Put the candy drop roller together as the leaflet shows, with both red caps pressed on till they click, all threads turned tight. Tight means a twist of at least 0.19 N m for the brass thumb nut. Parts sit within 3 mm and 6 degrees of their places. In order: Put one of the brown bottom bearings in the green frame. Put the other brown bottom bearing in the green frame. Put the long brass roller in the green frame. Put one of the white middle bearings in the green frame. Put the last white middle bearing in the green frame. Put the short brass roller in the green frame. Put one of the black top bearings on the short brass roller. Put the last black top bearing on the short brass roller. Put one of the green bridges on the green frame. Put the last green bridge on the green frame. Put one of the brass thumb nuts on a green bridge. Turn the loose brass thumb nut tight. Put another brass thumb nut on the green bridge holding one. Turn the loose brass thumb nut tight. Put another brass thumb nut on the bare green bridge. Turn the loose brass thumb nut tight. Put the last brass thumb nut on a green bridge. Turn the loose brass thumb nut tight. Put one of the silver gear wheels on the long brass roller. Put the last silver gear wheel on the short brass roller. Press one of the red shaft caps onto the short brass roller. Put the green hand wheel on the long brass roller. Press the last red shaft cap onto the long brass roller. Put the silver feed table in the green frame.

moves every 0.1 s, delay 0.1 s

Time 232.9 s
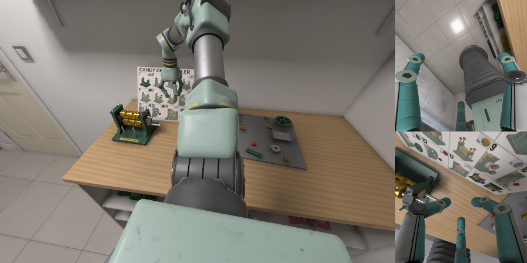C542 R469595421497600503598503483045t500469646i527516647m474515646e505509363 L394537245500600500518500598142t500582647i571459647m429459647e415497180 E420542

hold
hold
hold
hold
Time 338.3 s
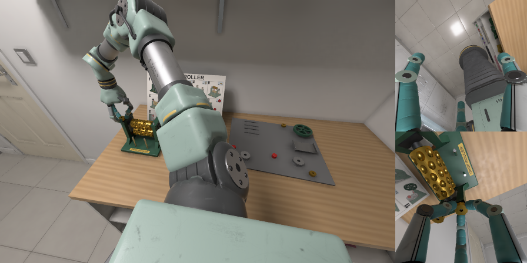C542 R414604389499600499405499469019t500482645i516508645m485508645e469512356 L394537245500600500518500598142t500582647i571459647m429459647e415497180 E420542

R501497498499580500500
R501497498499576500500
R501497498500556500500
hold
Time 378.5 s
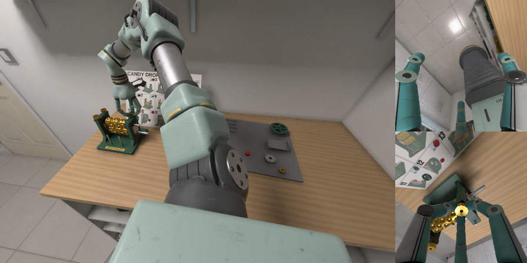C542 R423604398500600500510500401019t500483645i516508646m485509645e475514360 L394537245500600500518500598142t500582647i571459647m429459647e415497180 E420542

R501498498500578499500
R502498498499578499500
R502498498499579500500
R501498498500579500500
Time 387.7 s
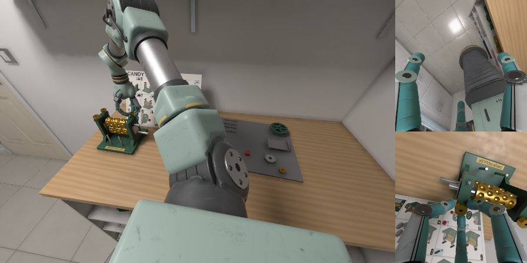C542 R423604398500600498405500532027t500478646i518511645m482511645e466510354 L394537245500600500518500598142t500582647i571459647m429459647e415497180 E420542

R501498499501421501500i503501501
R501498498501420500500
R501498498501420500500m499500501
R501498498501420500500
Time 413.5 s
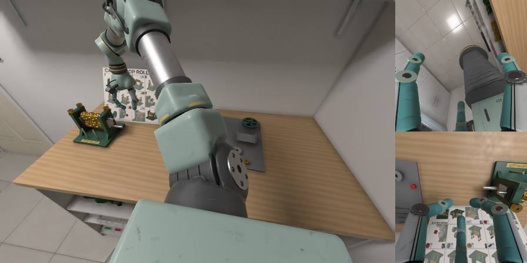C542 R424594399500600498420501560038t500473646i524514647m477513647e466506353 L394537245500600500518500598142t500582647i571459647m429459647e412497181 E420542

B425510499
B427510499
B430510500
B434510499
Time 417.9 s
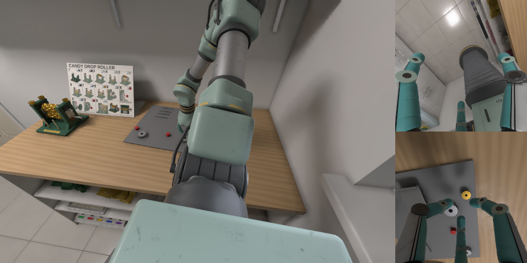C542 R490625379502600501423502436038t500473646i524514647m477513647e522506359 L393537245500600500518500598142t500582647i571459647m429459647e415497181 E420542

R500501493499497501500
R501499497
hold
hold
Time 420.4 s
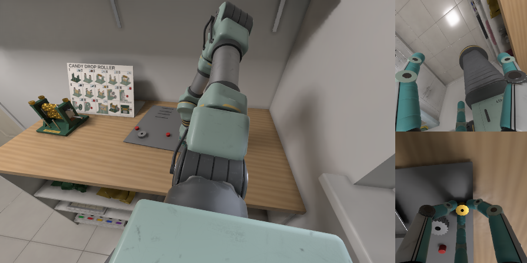C542 R491639376500600500426500433022t500482647i518510648m484509647e520517366 L394537246500600500518500598142t500582647i571459647m429459647e415497181 E420542

hold
Rm506497497
hold
Ri495497498
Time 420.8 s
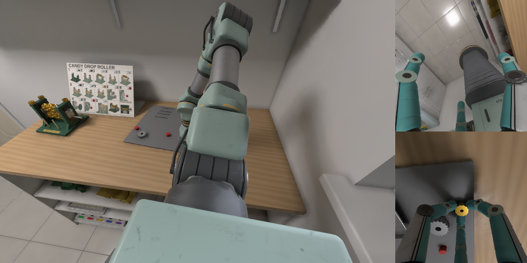C542 R490640376500600500426500433021t500482646i517510646m484508645e520517366 L394537245500600500518500598142t500582647i571459647m429459647e415497180 E420542

R501498499
hold
hold
R501494499
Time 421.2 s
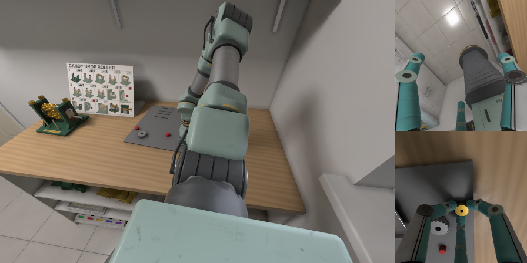C542 R491640376500600500426500433021t500482646i517510646m485508645e520517366 L394537245500600500518500598142t500582647i571459647m429459647e415497180 E420542

R501490499
R501483498
R501478498
R500469498
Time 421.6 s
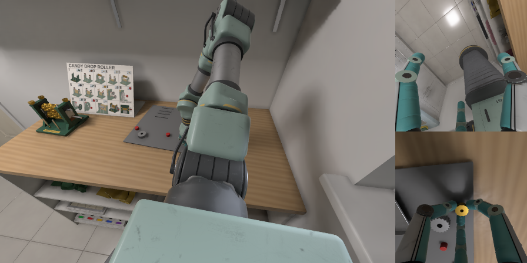C542 R491637376500600500426500433021t500482646i517510646m485508645e521515365 L394537245500600500518500598142t500582647i571459647m429459647e415497180 E420542

R500462499
R501462499
R501467498
R501478498
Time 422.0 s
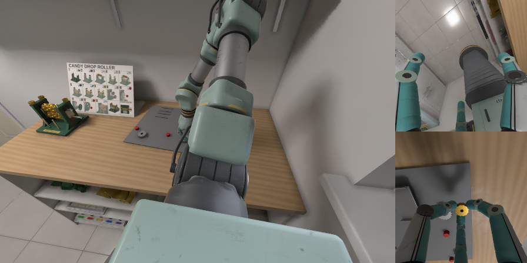C542 R491626376500600500426500433021t500482646i517510646m485508645e524508360 L394537245500600500518500598142t500582647i571459647m429459647e415497180 E420542

hold
hold
hold
hold
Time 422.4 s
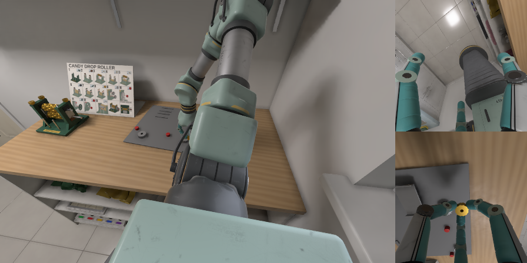C542 R491622376500600500426500433021t500482646i517510646m485508645e525504358 L393537246500600500518500598142t500582647i571459647m429459647e415497181 E420542

hold
B502500500
B506499500
B514498500
B522497500
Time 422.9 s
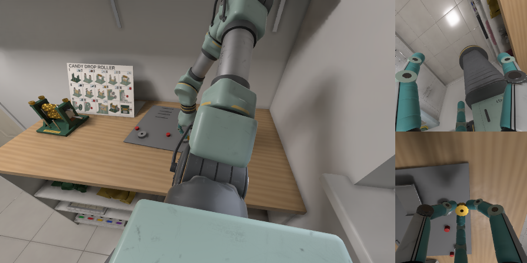C542 R490622376500600500426500433021t500482646i517510646m485508645e525504358 L393537245500600500518500598142t500582647i571459647m429459647e414497181 E420542

B530496500
B536495500
B542494500
Rt500504498i495496497m505498498 B548493500
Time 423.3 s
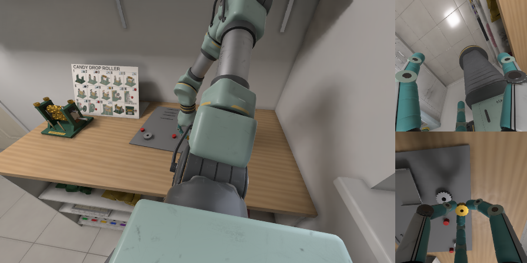C542 R490622376500600500426500433021t500482646i517510646m485508645e524505358 L393537246500600500517500598142t500582647i571459647m429459647e414497181 E420542

B553492500
B557491500
B560491500
B562491500
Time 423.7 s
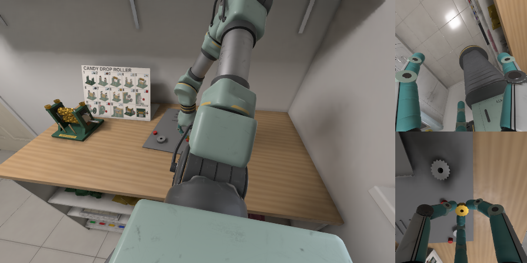C542 R490622376500600500426500433021t500482645i517509646m485509645e522504359 L393537246500600500518500598142t500582647i571459647m429459647e411497182 E420542

B564491500
B564491500
B563491500
B561491500
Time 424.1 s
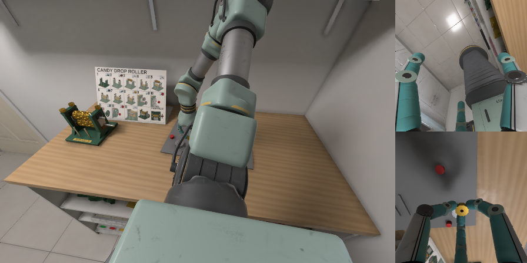C542 R490622376500600500426500433021t500482645i517509646m485509645e525504358 L393537245500600500518500598142t500582647i571459647m429459647e415497181 E420542

B558492500
B554492500
L502499498 B550493499
B545493500
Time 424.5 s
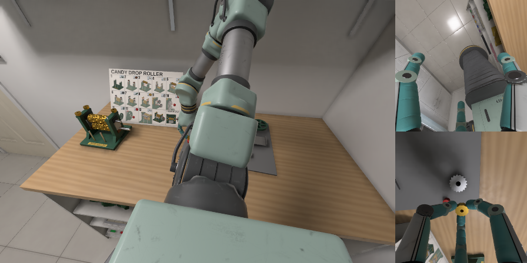C542 R491622376500600500426500433021t500482645i517509646m485509645e526504357 L394537245501600500518500598142t500582647i571459647m429459647e416497180 E420542

B538495500
B531495500
Rt500505498i494498498m504497498 B524497500
B517497500
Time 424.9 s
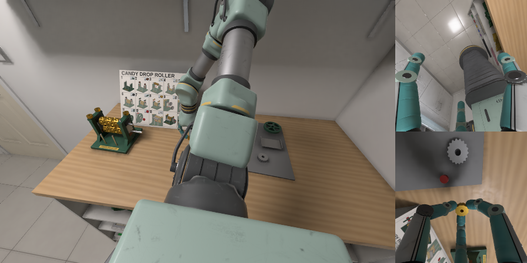C542 R491622376501600500426500433021t500482645i517509646m485509645e527504357 L394537245501600500518500598142t500582647i571459647m429459647e416497180 E420542

B509499500
hold
hold
Rt500504498i495496498m505497498
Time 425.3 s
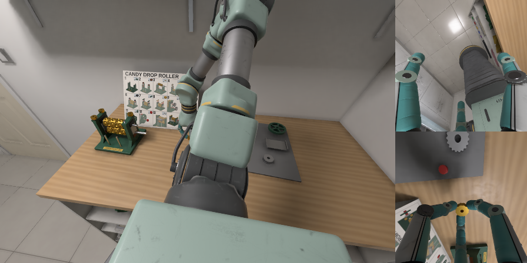C542 R491622376500600500426500433021t500483645i517510646m484508646e527504357 L394537245501600500518500598142t500582647i571459647m429459647e416497180 E420542

hold
hold
hold
hold
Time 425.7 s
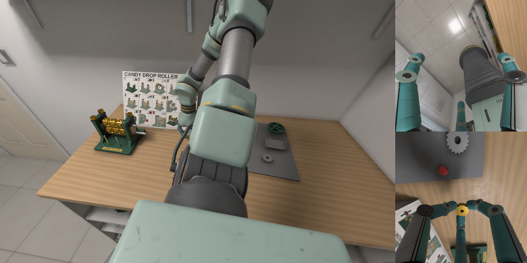C542 R490622376500600500426500433021t500483645i517510646m484508646e525504358 L393537246500600500518500598142t500582647i571459647m429459647e414497181 E420542

hold
hold
hold
hold
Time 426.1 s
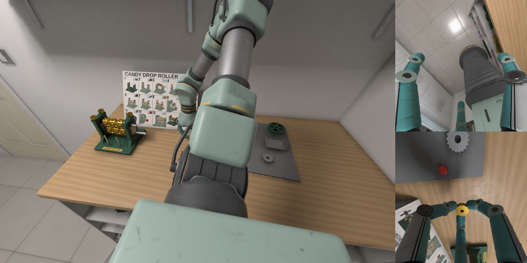C542 R491622376500600500426500433021t500483645i517510646m484508646e526504358 L394537245500600500518500598142t500582647i571459647m429459647e415497181 E420542

Ri495495498m506498498
hold
R495496499500496500500
R487492500500491500500
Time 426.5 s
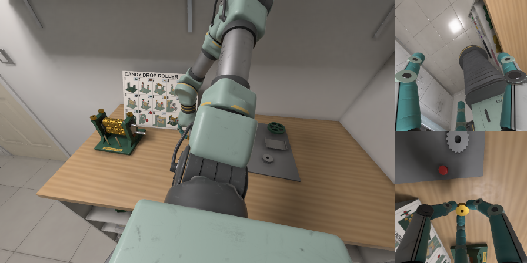C542 R490622376500600500426500433021t500482645i518509646m485509646e526504358 L393537245500600500518500598142t500582647i571459647m429459647e415497181 E420542

R472486502500481500500
R458480504500470500500
R445476505500462500500
R438473506500457501500i494497497
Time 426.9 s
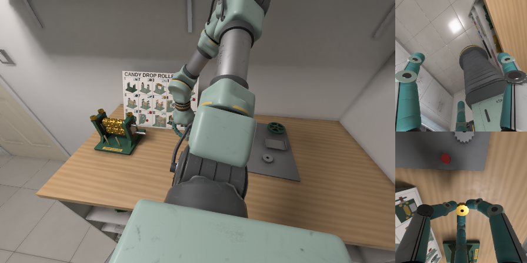C542 R483619377500600500438500421021t500482645i518509647m485509646e523505358 L393537245500600500518500598142t500582647i571459647m429459647e415497181 E420542

R435471506500456501500
R435471506500455501500
R435470507500455501500
R435471506500454501500
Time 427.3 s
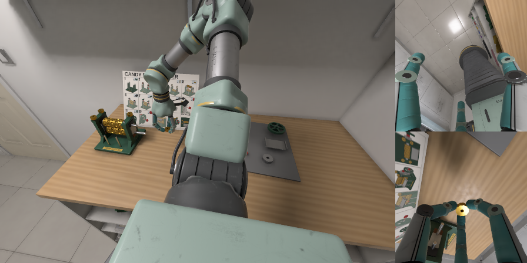C542 R463611379500600500482500402021t500482645i518509646m485509646e516507362 L393537245500600500518500598142t500582647i571459647m429459647e415497181 E420542

R435470507500454501500
R435471506500454501500
R435472506500453501500
R436474506500451501500
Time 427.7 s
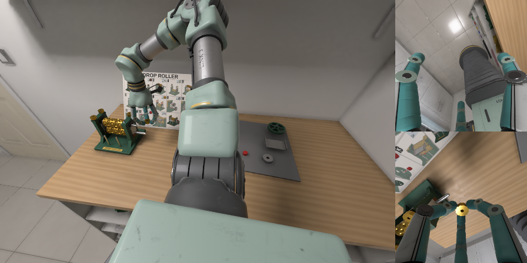C542 R442602382500600500532500405021t500483645i518509646m485509646e502510364 L394537245500600500518500598142t500582647i571459647m429459647e415497180 E420542

R444483504500457501500
R457495503500469501500i494497497m505496497
R473503501500483501500
hold
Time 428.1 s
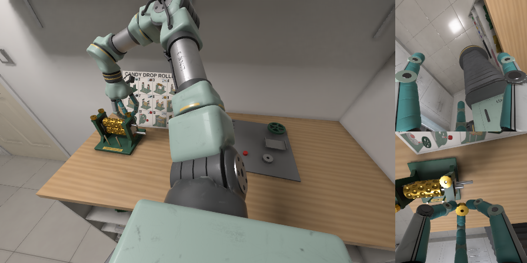C542 R423596384500600499572499431021t500482645i517509646m485509646e486511362 L394537245500600500518500598142t500582647i571459647m429459647e415497180 E420542

R496501500
hold
hold
hold
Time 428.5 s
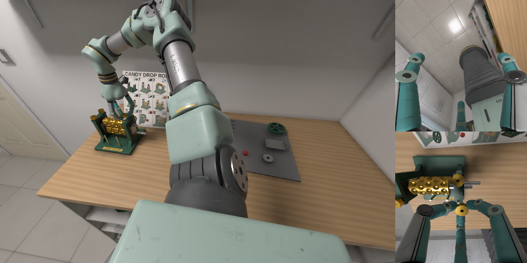C542 R420597385500600499577500436021t500482645i517510646m484508646e482513362 L394537245500600500518500598142t500582647i571459647m429459647e415497180 E420542

hold
R497501498
R494504497
R494507497
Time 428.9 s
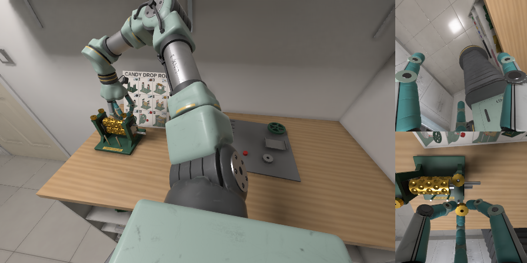C542 R419597385500600499576500436021t500482645i517510646m484508646e482513362 L394537245500600500518500598142t500582647i571459647m429459647e415497180 E420542

R496509497
R499506498501500501500
hold
hold
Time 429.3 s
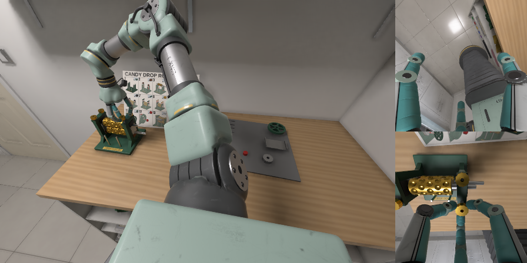C542 R417601384500600500577500436021t500482645i517510646m484508646e480514362 L394537245500600500518500598142t500582647i571459647m429459647e415497180 E420542

Rm505498498
hold
hold
hold
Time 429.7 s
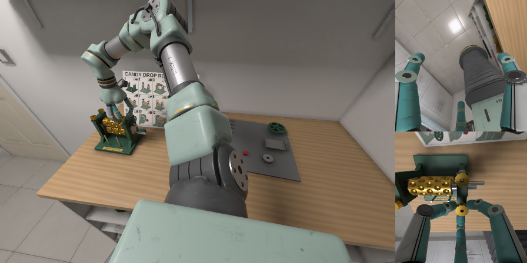C542 R417601384499600500576501436021t500482645i517510646m484508646e480515362 L394537245500600500518500598142t500582647i571459647m429459647e415497180 E420542

R501499497
R501498496500500499500
hold
R501498497
hold
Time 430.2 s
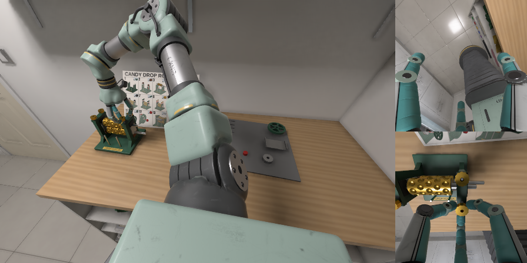C542 R417601384500600500576500436021t500482645i517510646m484508646e480514362 L394537245500600500518500598142t500582647i571459647m429459647e415497180 E420542

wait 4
R502497500
R502497502
hold
hold
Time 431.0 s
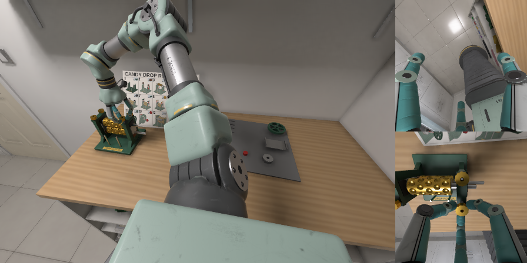C542 R417601384500600500576500436021t500482645i517510646m484508646e480514362 L394537245500600500518500598142t500582647i571459647m429459647e415497180 E420542

hold
hold
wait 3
R502501499i495496498m506498498
R501503499
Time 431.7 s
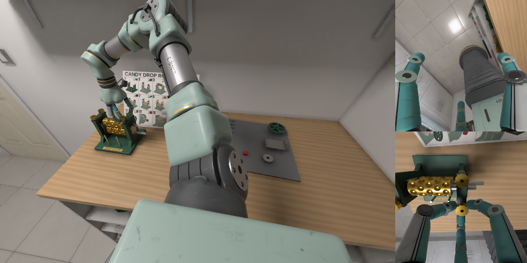C542 R417601384500600500576500436021t500482645i517510646m484508646e480515362 L394537245500600500518500598142t500582647i571459647m429459647e415497180 E420542

R501506498
R501506498500500501500
R501505498
hold
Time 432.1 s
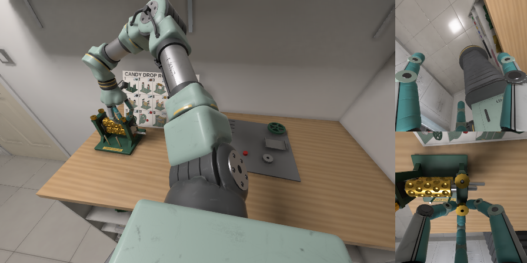C542 R417603384500600500576500435021t500483645i518509646m485509646e479515362 L394537245500600500518500598142t500582647i571459647m429459647e415497180 E420542

hold
hold
hold
Rm506496497
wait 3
Rt499505498i492496496m507495496
R501499499500504500500t499509496i487493493m512492493
R501499499500524500500t499510496i486493493m513492493
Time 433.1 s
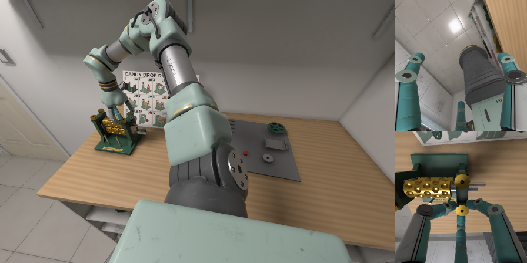C542 R417604384499600500576500436021t500483645i518509646m485509646e480516363 L394537245500600500518500598142t500582647i571459647m429459647e415497180 E420542

R502499499500547500500m513492492
R502499499500566500500
R502499498500574500500
R502499498500577499500m513492493
